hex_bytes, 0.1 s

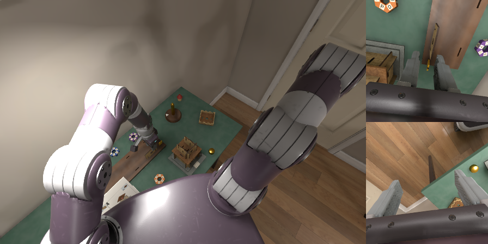R 379 698 368, 0 100 0, -94 0 -34, 94. L -158 807 375, 1 100 0, -75 1 66, 28. Base. Camera 1748, 0 84 54, 100 0 0

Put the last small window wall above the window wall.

80080080080080080000081781087C800800800B27800800800
